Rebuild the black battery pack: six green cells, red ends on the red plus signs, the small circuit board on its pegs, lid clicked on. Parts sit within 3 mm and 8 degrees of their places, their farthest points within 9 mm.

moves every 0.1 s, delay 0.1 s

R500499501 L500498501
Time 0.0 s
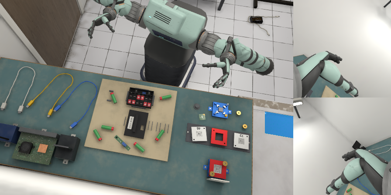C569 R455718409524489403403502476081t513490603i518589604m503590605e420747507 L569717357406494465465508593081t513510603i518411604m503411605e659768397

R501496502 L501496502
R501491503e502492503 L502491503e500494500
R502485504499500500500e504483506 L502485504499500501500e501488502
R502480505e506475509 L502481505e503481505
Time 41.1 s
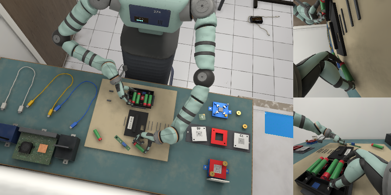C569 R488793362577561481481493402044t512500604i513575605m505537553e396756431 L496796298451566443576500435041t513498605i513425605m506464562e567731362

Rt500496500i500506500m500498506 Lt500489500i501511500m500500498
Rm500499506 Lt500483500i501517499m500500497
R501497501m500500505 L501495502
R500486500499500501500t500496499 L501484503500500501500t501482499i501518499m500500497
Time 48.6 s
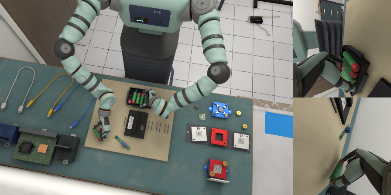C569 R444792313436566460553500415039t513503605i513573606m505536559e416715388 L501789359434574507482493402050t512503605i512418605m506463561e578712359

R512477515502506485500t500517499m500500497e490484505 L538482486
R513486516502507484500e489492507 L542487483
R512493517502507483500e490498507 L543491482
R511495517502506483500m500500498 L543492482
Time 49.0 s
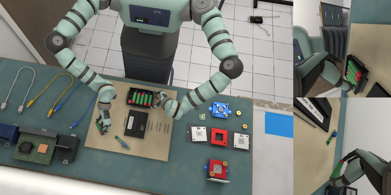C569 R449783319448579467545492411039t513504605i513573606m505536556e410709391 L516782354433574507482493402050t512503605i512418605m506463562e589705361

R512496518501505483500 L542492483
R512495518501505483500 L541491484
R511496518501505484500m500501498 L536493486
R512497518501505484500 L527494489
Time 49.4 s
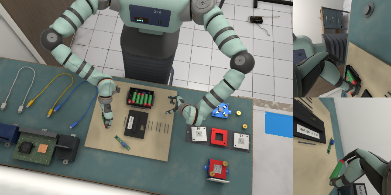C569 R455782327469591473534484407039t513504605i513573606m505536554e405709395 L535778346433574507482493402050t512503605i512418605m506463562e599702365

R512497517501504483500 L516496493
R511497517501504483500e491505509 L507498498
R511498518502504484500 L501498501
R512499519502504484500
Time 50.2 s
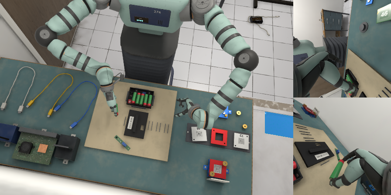C569 R467781343514597480511479403039t513504605i513573606m505537553e396716404 L544777342433574507482493402050t512503605i512418605m506463562e602702366

R511501518502504484500
R512501518502505484500e494515512
R513502519503505483500e496515511
R512502519503504483500
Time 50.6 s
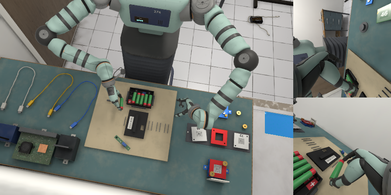C569 R473782351536592483499482402039t512504605i513573606m505537553e392723410 L544777342433574507482493402050t512503605i512418605m506463562e602702366

R512503518502505484500
R512504518502505484500
R512507517502505484500
R510511515502505486500
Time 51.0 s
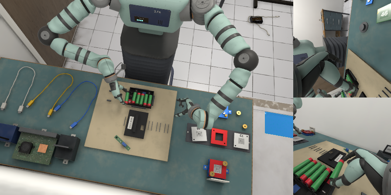C569 R479784359557581484488489401039t512504605i513573606m505537553e391732417 L544777342433574507482493402050t512503605i512418605m506463562e602702366

R507509511501503491500
R503503505500501496500
hold
R500499501 L500499501
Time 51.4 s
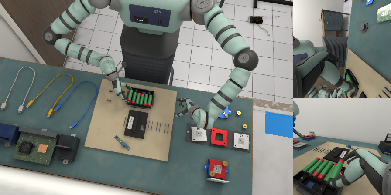C569 R482787363567572482482493402039t512504605i513573606m505537553e391741422 L544777342433574507482493402050t512503605i512418605m506463562e602702366

hold
hold
R500504501
R500508501
R500508500
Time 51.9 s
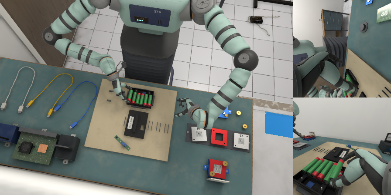C569 R482788363567572482482493402039t512504605i513573606m505537553e391742423 L544777342433574507482493402050t512503605i512418605m506463562e602702366

R500507500500501500500e502503499
R499506501
R500503501
hold
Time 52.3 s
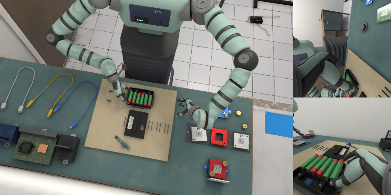C569 R482792363567572482481493402039t512504605i513573606m505537553e392744423 L544777342433574507482493402050t512503605i512418605m506463562e602702366

R500499501
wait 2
Rt501513500i501487499
Rt500504500i500496500
Rt500499500i500501500
Rt500499500i500501500
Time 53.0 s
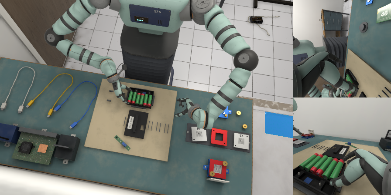C569 R482793363567572482481493402040t513503605i513574605m505537553e392744423 L544777342433574507482493402050t512503605i512418605m506463562e602702366

Rt500498500i500502500
Rt500498500i500502500
Rt500495500i500506500m500500502
Rm500499505
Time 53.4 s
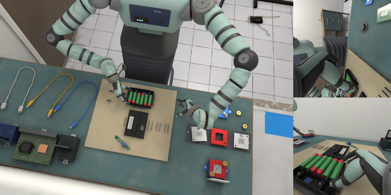C569 R482793363567572482481493402043t512501604i513576605m505537553e392744423 L544777342433574507482493402050t512503605i512418605m506463562e602702366

Rm500500505
Rm500500505
R500496501i500501500m500500505
R501486502500500502500
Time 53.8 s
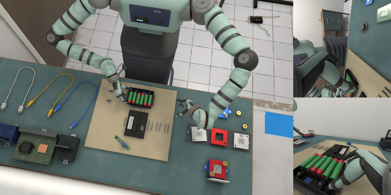C569 R482793363567572482481493402050t512496604i513582605m505537558e392744423 L544777342433574507482493402050t512503605i512418605m506463562e602702366

R502476503501500505500m500500503
R505478505503501510500
R508486507505501515500e510487473
R510493509505500517500e515490470
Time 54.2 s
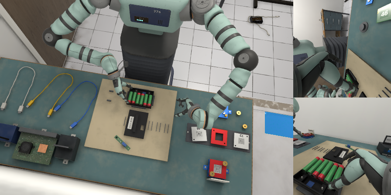C569 R483785364561578483481494402051t512496604i512582605m505537562e392739419 L544777342434574507482493402050t512503605i512418605m506463562e602702366

R510497509505500518500
R509497508506501518500
R509497509506501518500
R509497509505500518500
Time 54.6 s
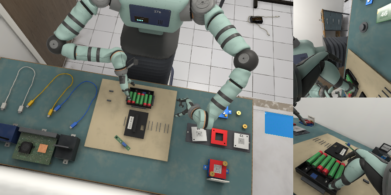C569 R486784367538592489481496402051t512496604i512582605m505537562e401737406 L544777342433574507482493402050t512503605i512418605m506463562e602702366

R509498508505500518500e531497472
R509499508505501518500
R509500508505501518500
R508504507505500516500
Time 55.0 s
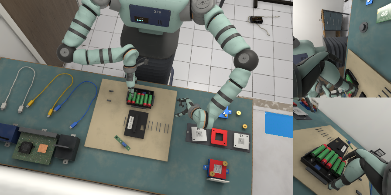C569 R490784371511599496481498402051t512496604i512582605m505537562e415737395 L544777342434574507482493402050t512503605i512418605m506463562e602702366

R506508506504500513500
R503505505502500508500
hold
R499499501
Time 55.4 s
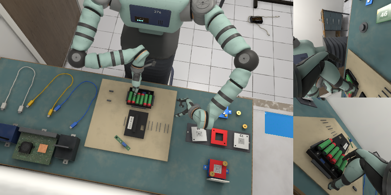C569 R492787374491600501482499402051t512496604i512582605m505537562e426737389 L544777342433574507482493402050t512503605i512418605m506463562e602702366

hold
hold
Rt500499500i501501500m500500504
Rt500497500i502503500m499501518
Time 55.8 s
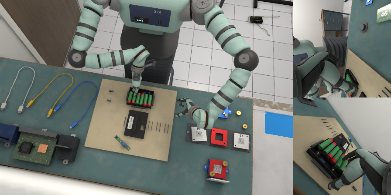C569 R492787374491600501482499402051t512496604i512582605m505537562e426737389 L544777342433574507482493402050t512503605i512418605m506463562e602702366

Rt500495499i504505499m498518535
Rt501494499i504505499m498546538
Rm499546526
Ri502503499m500536510
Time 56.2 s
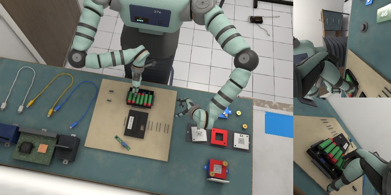C569 R492787374491600501482499402070t513491604i516586605m503562602e426737389 L544777342433574507482493402050t512503605i512418605m506463562e602702366

Rt500499500m500518501
hold
R499500502m500504499
R499507502501500500500
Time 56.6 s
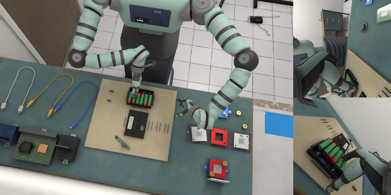C569 R492787374491600501482499402081t513489603i518587605m503588606e426737389 L544777342433574507482493402050t512503605i512418605m506463562e602702366

R500513503
R500515503
R500516504i500502499
R500518504
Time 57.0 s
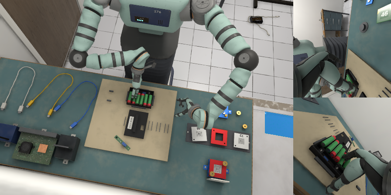C569 R492792374491600501482499402081t513489603i518589604m502591604e426740391 L544777342433574507482493402050t512503605i512418605m506463562e602702366

R499517503i500501500m502498501
R499515503m503497502
R498510502i499497501m504495502
R498493499i497494503
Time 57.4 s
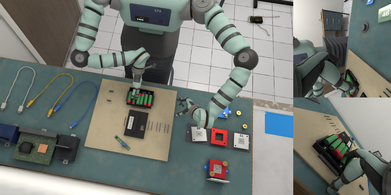C569 R492795375490600497482495402081t513489603i521594602m499594603e427743392 L544777343433574507482493402050t512503605i512418605m506463562e601702366

R498479497i496493503m506493503
R503477498i496495502
R509485501i498498500m503499500
R512493501i500501500m500502499
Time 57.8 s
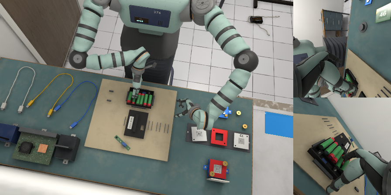C569 R493789373491600502481500402081t513489603i517587605m504587606e427739390 L544777342433574507482493402050t512503605i512418605m506463562e602702366

R511498499
R507505500
R502511501i501501500m499501500
R499514503
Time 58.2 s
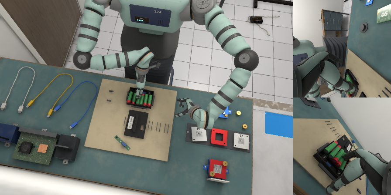C569 R497790373491600502481500402081t513489603i517589604m504589605e431739388 L544777342433574507482493402050t512503605i512418605m506463562e602702366

R499516504
R499517504
R499519503i500495502m502499500
R499516501
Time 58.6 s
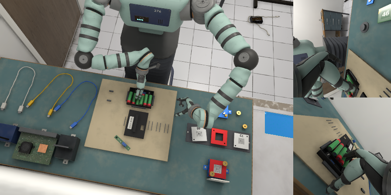C569 R497794374491600498482496402081t513489603i517595602m500592604e432743390 L544777343433574507482493402050t512503605i512418605m506463562e602702366

R498511500i501490504m503497501
R497497498i502489505m504496502
R498483497i502487505m504495502
R503480497i501489504m505497501
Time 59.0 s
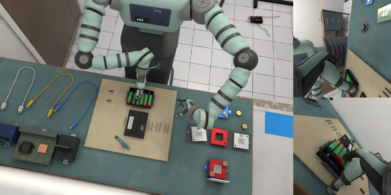C569 R497793373491600499481497402081t513489603i518590604m502590605e432743390 L544777342433574507482493402050t512503605i512418605m506463562e601702366

R508485501m502500500
R511492502i499504499m500501500
R511498500i499506498m499502500
R507505500i499506498
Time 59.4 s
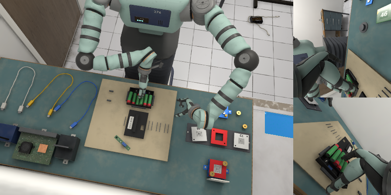C569 R501788372491600502481500402081t513489603i518584606m504589606e434739387 L544777342433574507482493402050t512503605i512418605m506463562e602702366

R501511501
R499514503
R500517504i500502499m501500500
R500517504
